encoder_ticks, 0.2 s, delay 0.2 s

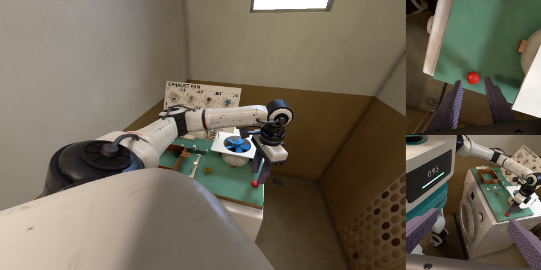R joints 93 54 -52 101 -35 92 -47, 335 -118 442, -26 77 -58, 92 38 8, 128. L joints 58 55 -54 99 -107 102 20, 466 324 77, -1 1 -100, 29 96 1, 39. Torso joints 402. Base. Head 63 36. Camera 110 78 537, 37 72 -58, 89 -46 0
3112,2666,1454,3193,1648,3092,1517,128,2710,2670,1430,3173,834,3204,2274,39,402,0,0,2048,2762,2455

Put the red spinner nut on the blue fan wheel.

3112,2666,1454,3194,1648,3092,1517,128,2702,2675,1431,3176,831,3192,2272,39,402,0,0,2048,2761,2454
